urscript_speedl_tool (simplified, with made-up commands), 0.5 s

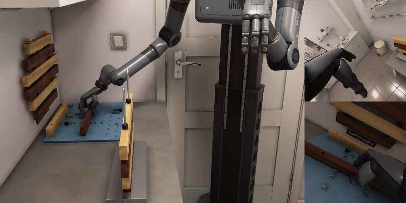R -315 588 1518, 1 97 -24, -100 0 -2, 25, tips 17 25 123, 25 66 124, 6 66 124, -13 40 67. L 263 162 918, 0 100 0, 23 0 97, 96, tips 17 13 122, 29 -106 123, 6 -107 125, -18 -107 121. Camera 627, -1 33 94, 100 2 0

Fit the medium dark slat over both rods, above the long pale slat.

right: speedl(in_tool([0.000, -0.001, 0.000, 0.00, 0.00, 0.00]), a=5)
right: rq_move(210)
right: set_thumb([0.000, 0.007, 0.000])
right: set_index([-0.001, -0.004, -0.001])
right: set_middle([0.000, -0.006, -0.001])
right: set_ring([0.000, 0.000, 0.000])
left: speedl(in_tool([0.000, 0.000, 0.000, 0.00, 0.00, 0.00]), a=5)
left: rq_move(0)
left: set_thumb([0.000, 0.000, 0.000])
left: set_index([0.000, 0.000, 0.000])
left: set_middle([0.000, 0.000, 0.000])
left: set_ring([0.000, 0.000, 0.000])
